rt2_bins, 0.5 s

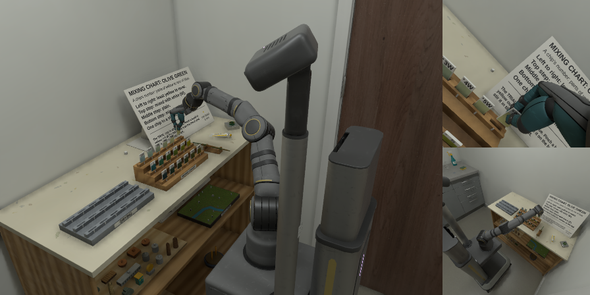R 588 -263 926, 11 0 -99, 99 -2 11, 0, tips 13 33 104, 18 41 105, 4 43 105. Base. Camera -280 794 1535, 47 -75 -46, -86 -51 -3

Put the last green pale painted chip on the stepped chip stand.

0 129 128 116 129 129 124 255 128 128 128 128 128 128 128 128 128 128 128 128
